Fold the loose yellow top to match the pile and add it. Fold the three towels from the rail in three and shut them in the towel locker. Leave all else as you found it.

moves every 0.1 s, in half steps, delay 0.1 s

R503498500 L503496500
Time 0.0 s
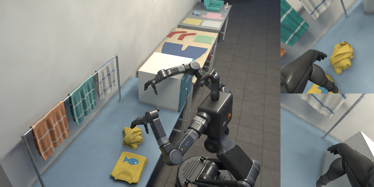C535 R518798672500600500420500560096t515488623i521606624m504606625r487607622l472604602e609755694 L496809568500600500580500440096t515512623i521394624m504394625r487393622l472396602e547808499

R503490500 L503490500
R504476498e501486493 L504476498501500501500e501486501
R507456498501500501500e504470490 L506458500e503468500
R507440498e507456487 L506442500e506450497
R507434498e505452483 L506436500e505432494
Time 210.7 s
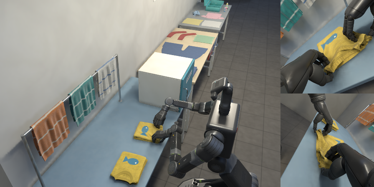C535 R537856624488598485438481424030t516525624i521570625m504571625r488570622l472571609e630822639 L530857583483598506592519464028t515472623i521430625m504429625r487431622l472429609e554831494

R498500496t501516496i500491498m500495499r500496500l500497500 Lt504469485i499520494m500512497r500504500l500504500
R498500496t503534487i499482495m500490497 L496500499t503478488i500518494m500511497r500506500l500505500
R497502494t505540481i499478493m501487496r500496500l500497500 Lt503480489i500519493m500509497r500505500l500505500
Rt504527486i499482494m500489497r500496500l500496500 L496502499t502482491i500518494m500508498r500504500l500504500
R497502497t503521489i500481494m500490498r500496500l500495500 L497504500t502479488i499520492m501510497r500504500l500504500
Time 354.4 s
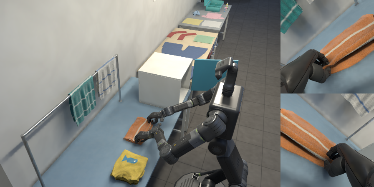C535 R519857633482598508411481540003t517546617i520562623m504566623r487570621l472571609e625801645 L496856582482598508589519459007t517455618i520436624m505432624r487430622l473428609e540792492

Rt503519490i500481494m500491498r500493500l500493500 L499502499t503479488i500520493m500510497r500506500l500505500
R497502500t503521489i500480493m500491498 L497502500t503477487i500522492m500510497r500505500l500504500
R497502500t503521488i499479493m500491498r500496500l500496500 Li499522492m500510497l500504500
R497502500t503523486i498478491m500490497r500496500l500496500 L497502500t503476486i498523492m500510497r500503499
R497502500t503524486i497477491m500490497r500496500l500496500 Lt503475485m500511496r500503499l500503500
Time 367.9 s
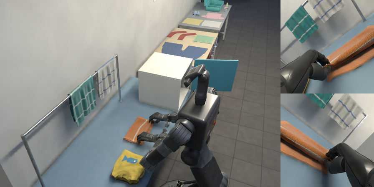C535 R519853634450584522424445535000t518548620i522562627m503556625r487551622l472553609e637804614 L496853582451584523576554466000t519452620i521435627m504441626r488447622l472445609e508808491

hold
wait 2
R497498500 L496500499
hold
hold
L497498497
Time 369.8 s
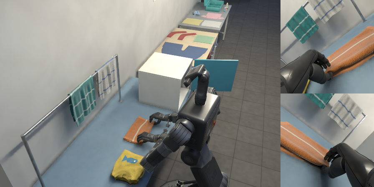C535 R521853633450584522424445535022t514527624i521563625m504564625r487564622l472566609e639803614 L497852581450584523576555465022t514474625i521437625m504436625r488436621l472434609e509808490

R504494496t501497500i500506500m500505500r500506500l500506500 L504496496t501503500i500493501m500494500r500493500l500494500
Rt500497500i500504500 L504496496
Lt500503500
R500498497m500501500
hold
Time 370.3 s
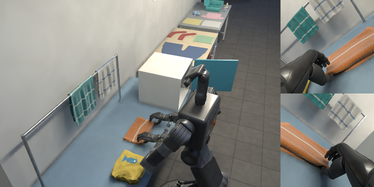C535 R522852632450584522424445535032t515524624i521570625m504570625r487571622l472573609e639802614 L498852580450584523576555465032t515477625i521430626m504430625r488429621l472428609e509808490

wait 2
R504498498500500497500 L506498497500498497500
R510496495 L511496494498498496500
R515492492500500494500 L518492492497500494500
R517486491497500492500 L518486492497500492500e496498499
R510472495495500487500 L511474494495500487500
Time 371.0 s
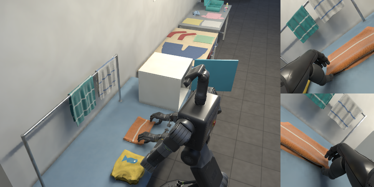C535 R524852632452585522423447535032t515523624i521570625m504570625r487571622l472573609e641801616 L500851580452585522578553466032t515477625i521430626m504430625r488429621l472428609e510809490

R499458499492500485500t500499500i500501500m500501500r500501500l500501500 L500458497492500485500t500501500i500499500m500499500r500499500l500499500
R489448503491500480500 L489448503489500479500
R479446508488500475500t500497500i500502500m500503500r500502500l500502500 L476446508489500476500l500498500
R457452517486500471500t500497500i500503500m500503500r500503500l500503500 L454452520488500472500t500503500i500497500m500497500r500498500l500497500e464474515
R433462528486500468500 L432464529486500468500t500502500i500499500m500498500r500499500l500498500e458466524
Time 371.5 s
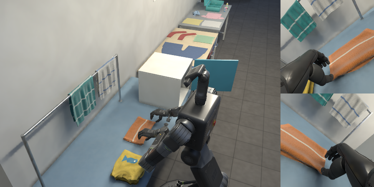C535 R524843632464592517416460538034t515522624i521571625m504572625r487572622l472574609e637791630 L501842580464592516584539463034t515477625i521429626m504429625r488428621l472427609e506806490

R412474535485500467500t500496500i500504500m500504500r500504500l501504500 L412474538485500467500t500505500i500496500m500496500r500496500l500496500e456460533
R405484540485500467500m500503500 L405484543485500467500e461460535
R401498541485500467500l500502500 L402498543486500468500e464462541
R405512540485500469500 L406512541486500468500e472462545
R411526537485500469500 L412528538486500468500
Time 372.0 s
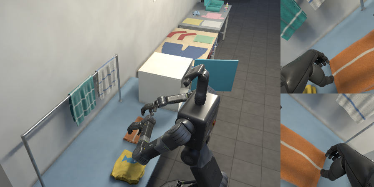C535 R503839641493600504409492541044t515517624i521576625m504576625r487577622l473579609e604787640 L480838589493600503591508460044t514483625i521424626m504424625r488424621l472422609e495796500

R420534532486500471500 L422536534488500469500
R444540522489500476500 L447542521492500476500
R468540511492500485500 L468544511495500485500
R486540506497502492500 L486542503
R494538503 L493540502498500496500
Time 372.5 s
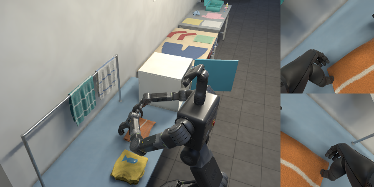C535 R490847647512599494410514541044t515517624i521576625m504576625r487577622l472579609e584786637 L466847595513599495590486460044t514483625i521424626m504424625r488424621l472422609e494791508

R497532503501500499500 L497534500
R499524499501500499500 L499526499499500499500
R499514499
R500504497500500500500
hold
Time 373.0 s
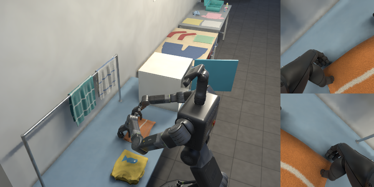C535 R489854648515599494410516541044t515517624i521576625m504576625r487577622l472579609e581787634 L465854596515599493590484460044t514483625i521424626m504424625r488424621l472422609e496792511

hold
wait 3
R503498497 L503498497
hold
hold
hold
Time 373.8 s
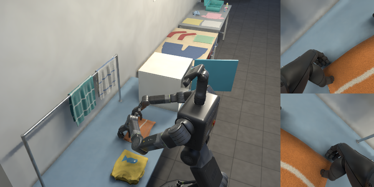C535 R489854648515599494410516541044t515517624i521576625m504576625r487577622l472579609e581788634 L466854596515599493590484460044t514483625i521424626m504424625r488424621l472422609e496792511

hold
L501500499
R500500497
R501502496 L501502499
R503504497 L501502496
R503504497 L501502496
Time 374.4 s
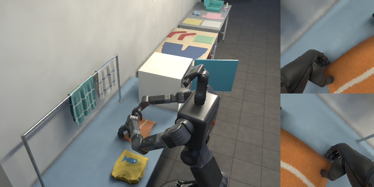C535 R489855647515599494410516541044t515517624i521576625m504576625r487577622l472579609e581788634 L466855596515599493590484460044t514483625i521424626m504424625r488424621l472422609e497792511

R501504499 L503502497
R501504496 L501504499
R501504496 L501504499
R503504497 L500502497t501500500
hold
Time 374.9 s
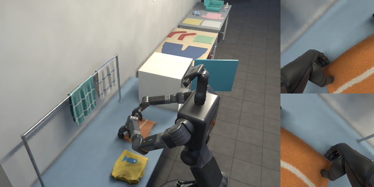C535 R489856647514599494410516541044t514517624i521576625m504576625r487577622l472579609e581788633 L466856596515599493590484460044t514483625i521424626m504424625r488424621l472422609e497793511

Rt501500500 L501500499
L501500499
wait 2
Rt501501500r500495500l500495500 L503500497t501496500i500503500m500501500r500505500l500505500
Rt501512498i500494499m500497499r500494500l500494500 Lt501484497i500509498m501504499r500507500l500507500
R504502496t502524495i500488498m500494499 L504502496t502473493i500514497m501508498
Rt504536488i499481496m500490498 Lt504461485i499521494m501512497r500504500l500504500
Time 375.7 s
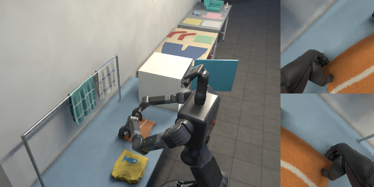C535 R489857647514599494410516541036t515523624i521573625m504575625r487572622l472574609e581788633 L466856596515599493590484460031t515474624i521430625m504427625r488429621l472427609e497793511

R506500497t504534486i499482495m500489497r500496500l500497500 Lt504464483i499521494m500513497r500504500l500504500
Rt503529486i499482494m500488497r500494500l500494500 L501500496t503475488m500510498r500506500l500505500
R504500498i500481494m500490498r500494500l500493500 L504502496t504478489i500520493m500510498r500506500l500506500
R504500496t503523487i500480493m501491498r500495500l501494500 Lt504480490i500519493r500506500l500506500
R506502497t503524486i500478492m501490497r500495500l501495500 L504502496t504478488i499522492m500511497r500505500l501505500
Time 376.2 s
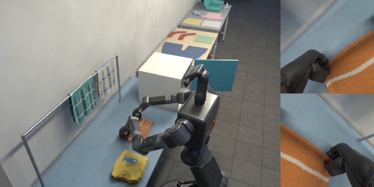C535 R490857647514599494410516541004t517545619i521564624m504564623r487565622l472567609e582789633 L467857595515599494590484460003t516454618i521436624m504436624r488437621l472435609e497793511

R506502497t503525486i499478492m501490497r500495500l500496500 L505502494t504480490i499521493
R506502497i499477492m500490497 Lt505476486i499523491m500512496r500503500l500503500
Rt503526485m500489497l500498500 Lt505474485i500525490m501512495r500503500
R507504496t503527484i498476491m500488496r500498500l500498500 L505504494m501513495r500503500l500502500
Rt502528484i497475491r500498500l500498500 Lt505473484r500503500l500502500
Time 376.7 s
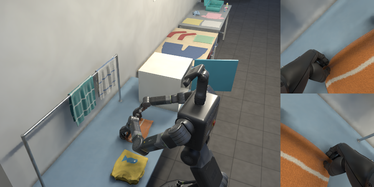C535 R490857647514599494410515541003t518544620i522564625m504562624r487560622l472561609e582789634 L467857595515599494590484460002t517454619i525438625m504437625r488441622l472440609e497793510

R507504496i499475490r500498500l500498500 L507502496
R507504498t504529483m501489496r500498500l500498500 Lt502472483m500514494r500502500
R507504498i502474489m501488495 Ll500501500
Rt501530482r500498500l500498500
Rm500488495 L504504496
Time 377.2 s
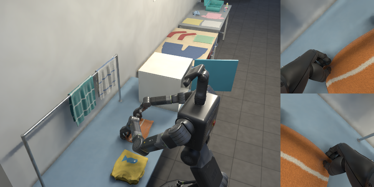C535 R491857646514599494410515541002t518545620i519563625m504560624r487557622l472558609e583789634 L468857595515599494590484460001t519455619i529439625m505438625r488444622l472442609e498794510

hold
L503504497i491523490
Rt504530482
Ri504473489 Lt502471483l500501500
Lr500501500
Li491524490m500514494
Rr500499500 L501502496m500515494
R506498500 L501496496500500500500
R507490498501500501500m501488495 L504490496501500501500t502470482i491525489r500501500l500501500
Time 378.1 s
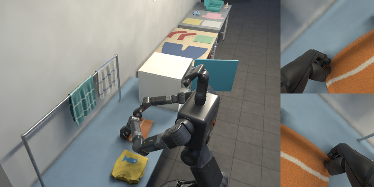C535 R491857646514599494410515541002t518545620i517563625m504560624r487555622l472557609e583789634 L468856595515599494590484460001t519455620i529439626m505438626r488445622l472443609e498794510

R510478498502500504500 L505478494503500506500m500515493
R511466497504502507500l500499500 L510466493503500508500r500502500
R514452494505502510500 L511454491506500511500t505470482i496528488l500501500
R517444491506500514500 L515446490506500514500m500515493
R522442491508500515500 L519442485508500515500t505470481
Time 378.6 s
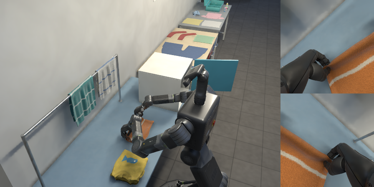C535 R493850646509600496409510541002t518545620i517564625m504560625r487555622l472556609e588788636 L470850594508600497591491459000t516454620i523438626m504439626r488447622l472445609e497795506

R526442486509500517500i503472489 L526442486508500518500i496529487m501516493l500501500
R529442486508500518500 L529444484508500518500t505469481r500501499
R531446485508500518500t503530481 L531448482506500517500e492500479
R526456486506500514500t502531481m500487494r500499500 L526456484505500513500
R519466488505500510500i500471488 L519466488505500510500i495530487r500501500
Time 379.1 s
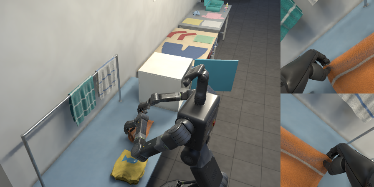C535 R499837643494600503409493541002t519545620i519563626m504560625r487555622l472556609e602787640 L475837591494600503591507459000t517453620i524437627m505438626r488448621l472446609e495796500

R511480494l500499500 L510482493
Rt502531481m502487494r500499500 L504492496m500517492
Ll501501500
R500498497t501532480
Ri497470487m500486494r500499499l501499500 Li496530486
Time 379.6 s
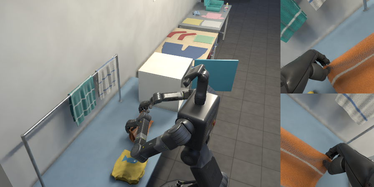C535 R501834643491600504409490541001t521545621i523564627m505559625r487553622l472555609e606786641 L477834590491599504591510459000t516453620i523438627m504439627r487448622l472446609e495796499

hold
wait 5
R507488496503500506500 L505488494502500504500
R512476493505500510500 L512476493505500510500
R521462487508500515500 L522462488508500515500
R526454484511500521500 L528454488511500521500
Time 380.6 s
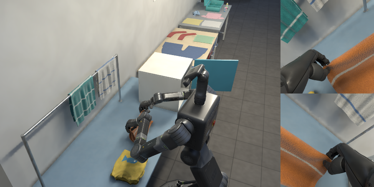C535 R502831642487599506410486541000t520546621i521564627m504558625r487553621l473554609e610786641 L478831590487599506590514460000t515453620i522437627m504439626r487448622l473447609e495796498

R531448482512500525500t501532480 L532450486512500525500
R531446482512500528500e561490499 L533448485512500528500
R531446482514500532500r500499500e562492495 L532448483514502529500
R531452482515500533500i499469486e562496490 L529450484515500531500
R526458484514500532500l500499500 L526458484514500532500
